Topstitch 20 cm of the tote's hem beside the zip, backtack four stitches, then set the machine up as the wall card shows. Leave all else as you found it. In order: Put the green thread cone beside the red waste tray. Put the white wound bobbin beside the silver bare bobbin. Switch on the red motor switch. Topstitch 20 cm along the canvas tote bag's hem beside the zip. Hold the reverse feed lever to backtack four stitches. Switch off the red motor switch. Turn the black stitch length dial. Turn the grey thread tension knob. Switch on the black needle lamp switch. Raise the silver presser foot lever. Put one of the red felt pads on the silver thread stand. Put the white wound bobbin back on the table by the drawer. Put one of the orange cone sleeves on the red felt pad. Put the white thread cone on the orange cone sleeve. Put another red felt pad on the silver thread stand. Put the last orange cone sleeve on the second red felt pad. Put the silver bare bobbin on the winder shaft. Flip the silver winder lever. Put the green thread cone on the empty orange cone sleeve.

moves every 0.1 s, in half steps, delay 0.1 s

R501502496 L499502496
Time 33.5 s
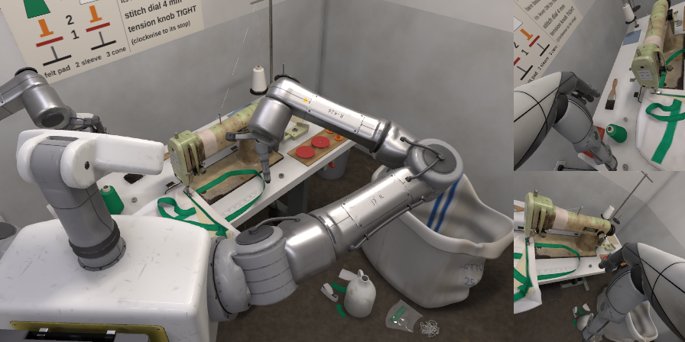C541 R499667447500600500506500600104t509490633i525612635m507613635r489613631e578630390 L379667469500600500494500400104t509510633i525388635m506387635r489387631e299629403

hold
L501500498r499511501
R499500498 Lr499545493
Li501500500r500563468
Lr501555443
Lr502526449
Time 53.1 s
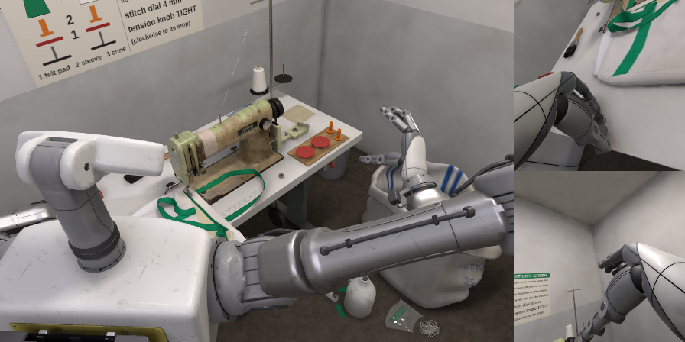C541 R562635430447522582546426549104t509490633i525612635m506613635r489613631e572582320 L359755446500600500481500402014t516471622i518428624m507452570r489454562e289665373

L501448498
L499418498m500501504r500501504
L499406496m500500506r500501506
L501438496m500500507r500501506
L501478498m500500506r500501505
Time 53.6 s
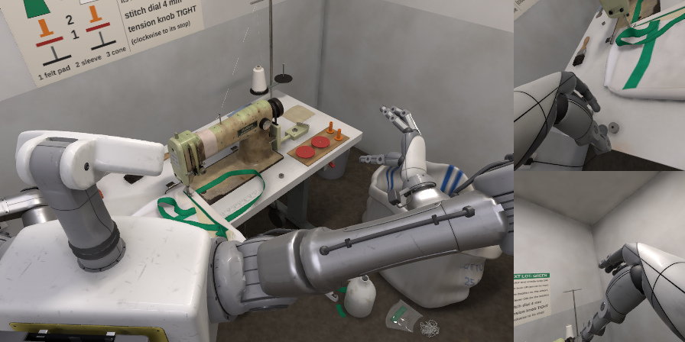C541 R562635430447522582546426549104t509490633i525612635m506613635r489613631e572582320 L358741446499600501481501402014t516471622i518428624m507453572r489455564e286653373

Lr500501504
Lm500500503
hold
Lm500500501
Lt500501501i499498502m500500501
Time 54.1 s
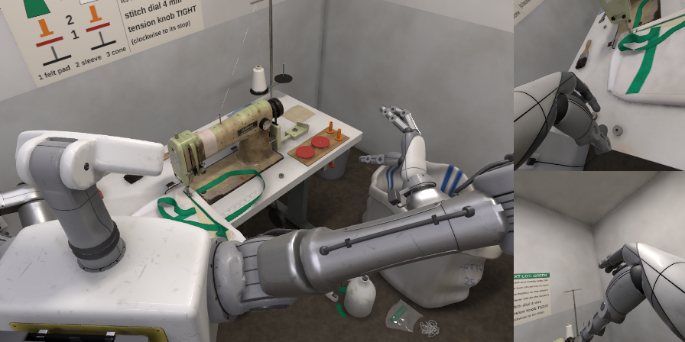C541 R562635430447522582546426549104t509490633i525612635m506613635r489613631e572582320 L359736446500600500481500402014t516470622i518428624m507453580r489456571e286651374

Lt498507506i500489508m499499512
Lt495521512i500476512m498489534
Lt494533510i504467509m498459550
Lt495530505i506473503m501437541
Lt497519499i506486499m502454521
Li505495499m502474503
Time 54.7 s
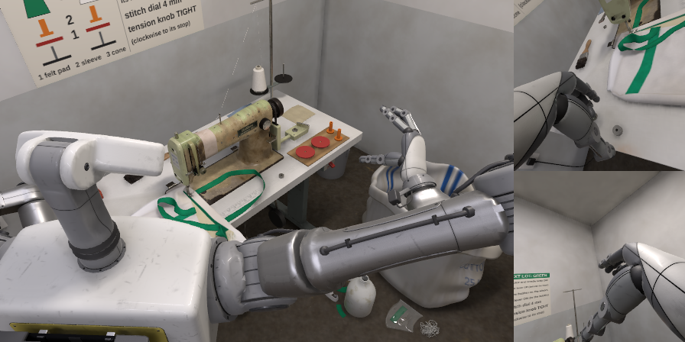C541 R562635430447522582546426549104t509490633i525612635m506613635r489613631e572582320 L359736446500600500481500402066t511496635i519397636m504430625r489456571e286651374

Lt499504499m501489500
hold
Lm500496500
L517494492495494490500t501494501i500504501m500504500
L548482485484486470500t501493501i500505501
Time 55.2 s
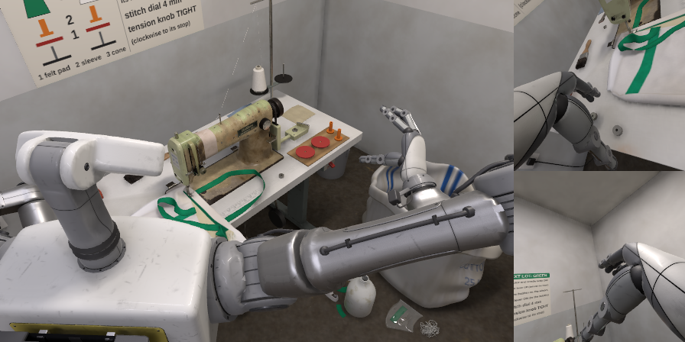C541 R562635430447522582546426549104t509490633i525612635m506613635r489613631e572582320 L359736446500600500481500402104t509510633i526388635m507387636r489456571e286651374

L571476479478480456500i500504500
L576474476474476453500t501496500i500504500m500504500e511536514
L576476476474476453500t501497500
L578476477474476453500t501497500i500504500m500504500
L578476475475478451500t501497500i500504500m500504500
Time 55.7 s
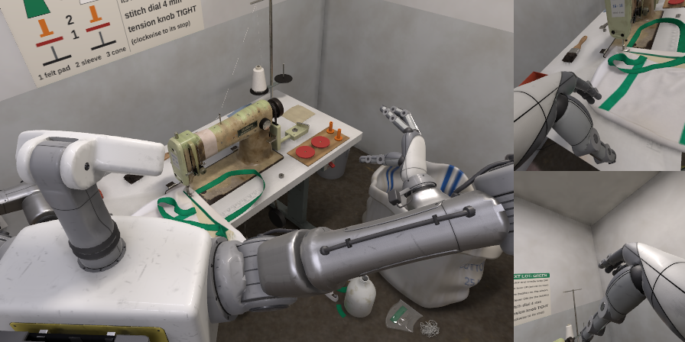C541 R562635430447522582546426549104t509490633i525612635m506613635r489613631e572582320 L377729440536592484497484401091t510501634i526395636m507394636r489456571e287656375

L576478474475478451500t501496500m500504500
L573474478474476453500i500503500m500504500
L567468484474476453500t501496500i500503500m500504500
L559458492472478454500t501496500i500503500m500504500
L550452500469478456500i500503500m500505500
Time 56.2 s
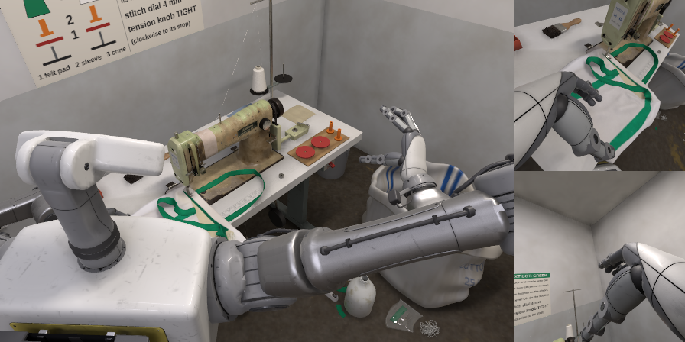C541 R562635430447522582546426549104t509490633i525612635m506613635r489613631e572582320 L399720435575562478506460409080t511496634i526400636m507400636r489456571e290667374

L544446507469478457500t501496500i500503500m500505500
L539442509467478457500t501496500i500503500m500505500
L538438511467478457500t501496500i500504500m500505500
L539440509467478457500t501496500m500505500
L538440511467478457500t501496500i500504500m500505500
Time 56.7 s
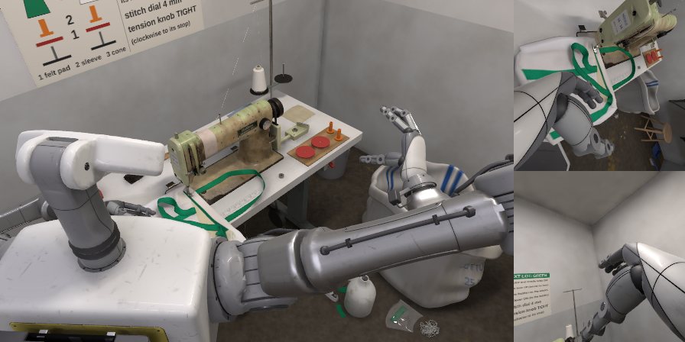C541 R562635430447522582546426549104t509490633i525612635m506613635r489613631e572582320 L413703437596521483502432426068t512490634i525405636m507407636r489456571e293675375

L536440513467478457500t501496500i500504500m500506500
L530438517467478457500t501496500i500504500m500506500
L521440521466480459500t501496500i500504500m500506500
L513442527464482460500t501496500i500504499m500506499
L507442533462484460500t501496500i500505499m500506499
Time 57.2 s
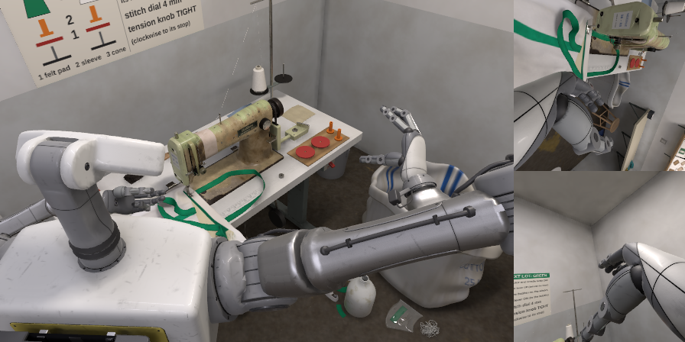C541 R562635430447522582546426549104t509490633i525612635m506613635r489613631e572582320 L422685443598479503484415450055t513485634i525411636m507416636r489456571e299684376

L502442536462484460500i500505500m500506500
L500440535464484460500t501496500i500504500m500505500
L500440535464484460500i500504500m500505500
L499440537462482460500t501496500i500505500m500505500
L497442539462484460500t501496500m500505500
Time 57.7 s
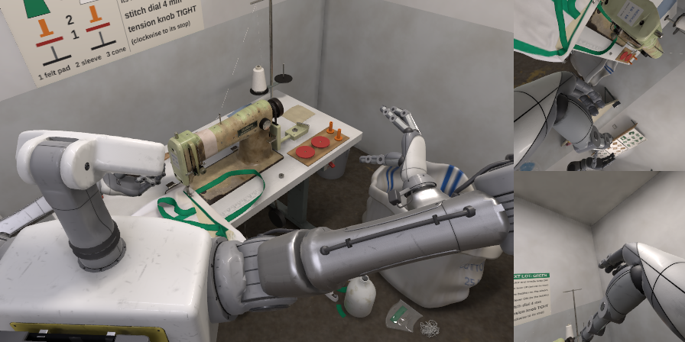C541 R562635430447522582546426549104t509490633i525612635m506613635r489613631e572582320 L422667455582451530456413478042t514479634i525418635m507425635r489456571e303688381

L495446538462486460500i500504500m500505500
L493452540462486460500t501496500i500504500m500505500
L490456541459488461500i500504500m500505500
L488458542459488461500t501496500i500504500m500505500
L485458544459488461500t501496500i500504500m500505500
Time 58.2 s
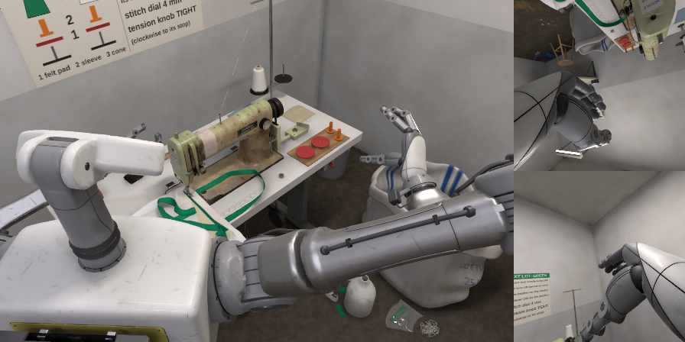C541 R562635430447522582546426549104t509490633i525612635m506613635r489613631e572582320 L420652468555442560428431500029t515474634i525425635m507432635r489456571e304681390

L485458544459490461500i500504500m500505500
L485460544461490462500t501496500i500504500m500505500
L486460542460490459500t501496500i500504500m500505500
L486462540459490461500i500504500m500505500
L489466538459490461500t501496500i500504500m500505500
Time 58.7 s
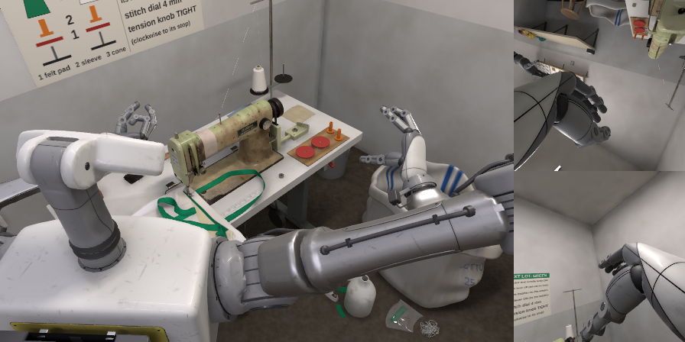C541 R562635430447522582546426549104t509490633i525612635m506613635r489613631e572582320 L415642482528455584407466513017t515468634i525431635m507440635r489456571e303666399

L490470535459490461500i500504500
L491472531459492461500t501496500i500504500
L491472531459492461500t501496500i500504500
L490470533459492461500i500505500
L493470531459492461500t501496501i500505500
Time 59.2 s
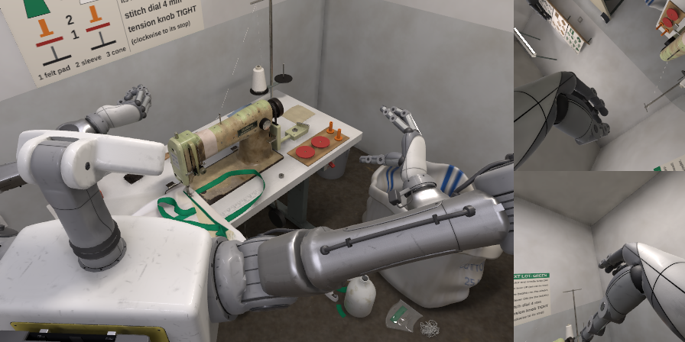C541 R562635430447522582546426549104t509490633i525612635m506613635r489613631e572582320 L411635493509485598401506510006t516463634i525437635m507445635r489456571e305656407

L497470526459490463500i500505500
L499468518457490462500t501496500i500505500
L500466513457490462500t501494500i500504500
L504466507456490464500t500496499i500501499m500502499
L505466506456490464500t501493497i499503498m500503498r500500497
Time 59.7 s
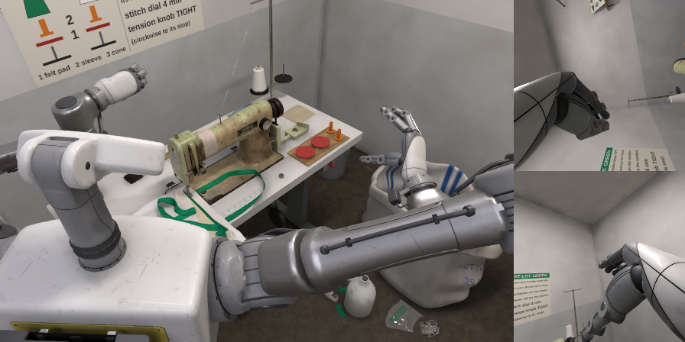C541 R562635430447522582546426549104t509490633i525612635m506613635r489613631e572582320 L410628501502523597409542492000t517457635i526444636m507445635r489456571e308645413

L505466504456490464500t501493497m500504498
L507462496456488466500t500496499i500502500m500501499r500500497
L511450484455486468500i500502500m500501500r500500497
L512440472455484470500r500500497
L511436462454482472500r500499498
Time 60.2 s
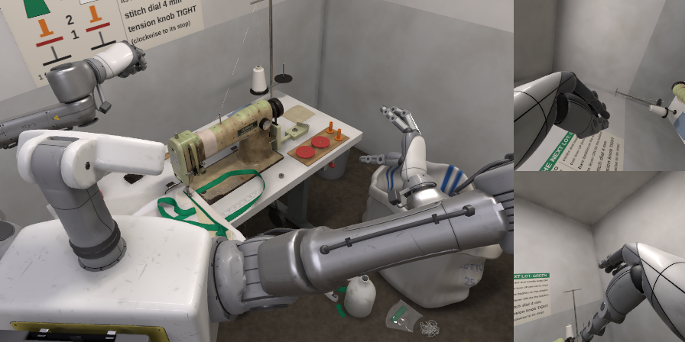C541 R562635430447522582546426549104t509490633i525612635m506613635r489613631e572582320 L413620501506560580429558461000t518455634i526444635m507446635r489456568e313631419

L510434451456480472500r500499499
L508432444457480475500
L502426430459478482500
L496418413462476487500
L494414400465474490500e535410494
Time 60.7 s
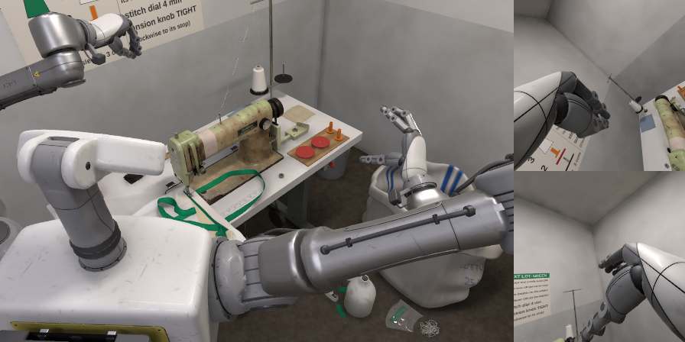C541 R562635430447521582546426549104t509490633i525612635m506613635r489613631e572582320 L415603487511586551453549427000t518455634i526444635m507446635r489455565e320611421

L491412397467472492500
L490432420474478495500
L495468461
L496494493496498501500
hold
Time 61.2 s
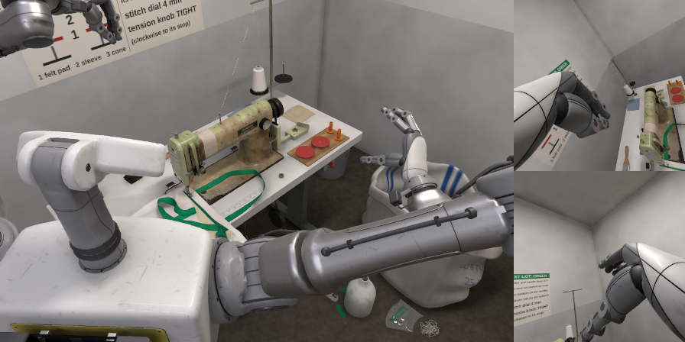C541 R562635430447521582546426549104t509490633i525612635m506613635r489613631e572582320 L414585465510595531472533410000t518455634i526444635m507446635r489455565e325592417

hold
hold
L500500492
L500498492
hold
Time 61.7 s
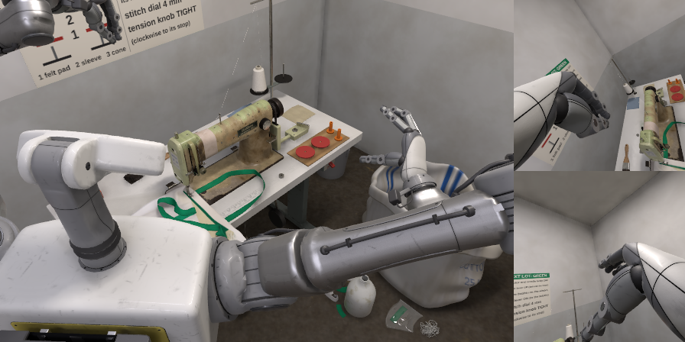C541 R562635430447521582546426549104t509490633i525612635m506613635r489613631e572582320 L414585466509595530472532409000t518455634i526444635m507446635r489455565e326591417

hold
hold
hold
hold
Rt502511503i501508497m500503500r500501500
Rt507543505i502522489m500518497r499509498
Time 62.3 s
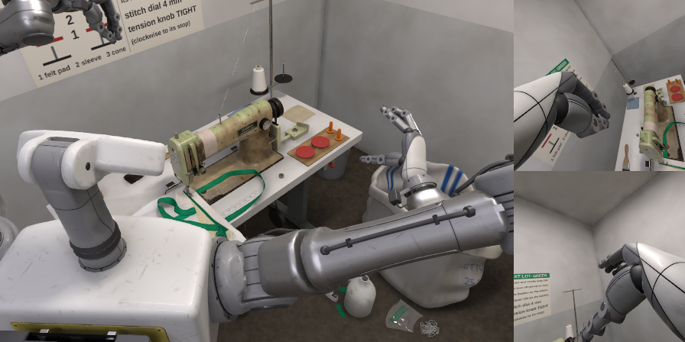C541 R562635430447522582546426549104t509490633i525612635m506613635r489613631e572582320 L414585466509595530472532409000t518455634i526444635m507446635r489455565e326591417

Rt513579494i503535478m499534490r497524490
Rt518594473i503533475m498543479r495529485
Rt515573466m498529483r494530479
Rm499515488r495519485
Rm500507494r498508494
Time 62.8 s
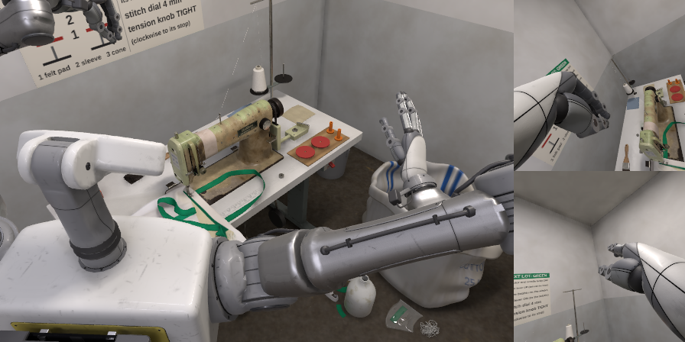C541 R562635430447522582546426549045t528594612i528652609m505659616r483648613e572582320 L414585466509595530472532409000t518455634i526444635m507446635r489455565e326591417

Rt501504495i497493507m500497503r499501500
Rt498490498i490460526m499457521r501478515
Rt496471494i490425530m500404508r504423516
Rt493450485i494416517m502397468r507396480
Rt495458482i500440502m503432446r507418450
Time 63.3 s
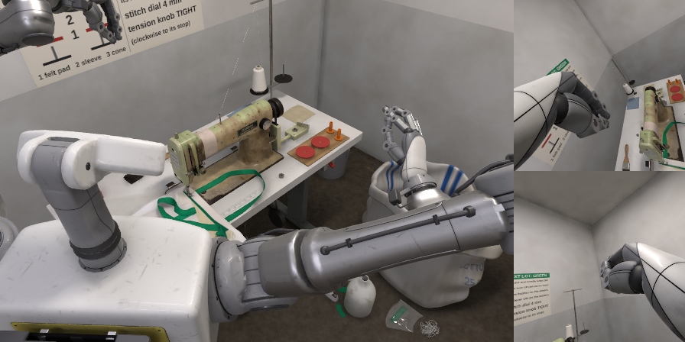C541 R562635430447522582546426549000t526582606i518601637m504591633r484602630e572582320 L414585466509595530472532409000t518455634i526444635m507446635r489455565e326591417

Ri501470497r504465450
hold
Rt500497498i500494498m500499496r500499493
Ri500495499r500501495
Ri500495499 B500497502
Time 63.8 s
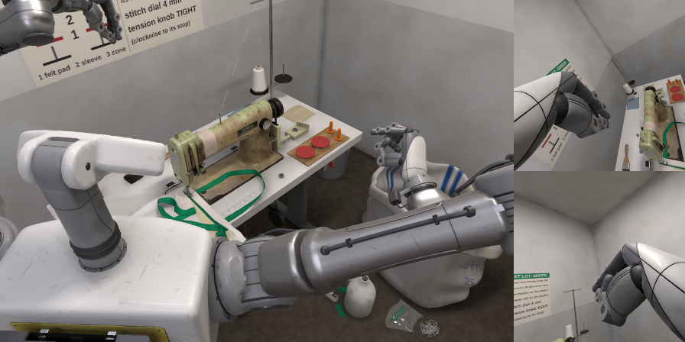C541 R562635430447522582546426549000t523549587i518555635m507547581r489542575e572582320 L414585466509595530472532409000t518455634i526444635m507446635r489455565e326591417

B501491506
B501485511
B501479515
B501473518
B501467522
